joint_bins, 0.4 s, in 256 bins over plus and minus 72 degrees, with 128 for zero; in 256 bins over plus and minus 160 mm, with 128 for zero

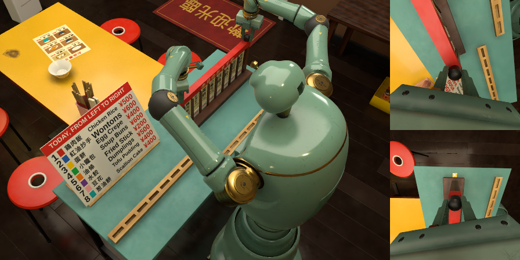R joints 116 68 -102 79 -124 117 -132, 502 -493 1032, -1 -1 -100, -97 -24 1, 29. L joints 126 1 -117 76 149 -87 142, 509 -22 1035, 1 0 -100, -79 61 -1, 31. Torso joints 297. Base. Camera -136 704 2119, 37 -47 -80, -78 -62 1

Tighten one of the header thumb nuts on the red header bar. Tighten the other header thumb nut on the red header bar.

127 128 129 128 127 129 138 0 126 129 131 127 126 125 118 0 128 128 128 128
